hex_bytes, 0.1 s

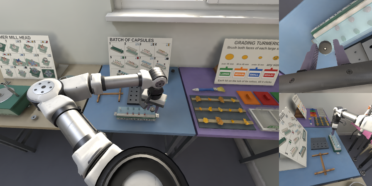R 69 531 342, 0 100 0, -92 0 39, 34. Base. Camera 602, 0 76 65, 100 0 0

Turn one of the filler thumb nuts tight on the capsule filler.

8048018087F980A547B0F800800800
